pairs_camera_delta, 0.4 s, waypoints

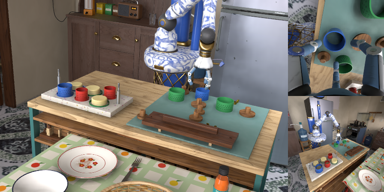R 297 -64 1821, -7 92 38, -59 27 -76, 84, tips 0 -50 146, 43 25 146, -43 25 146. Base. Camera 698, 6 -92 -38

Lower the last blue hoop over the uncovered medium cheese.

position x=+12 y=+8 z=+5 rotation rx=-0.1 ry=+0.2 rz=-0.3 grip=+1 thumb thumb_x=+0 thumb_y=+0 thumb_z=+0 index index_x=+0 index_y=+0 index_z=+0 middle middle_x=+0 middle_y=+1 middle_z=+0 | base forward=+0 left=+0 turn_left=+0.0
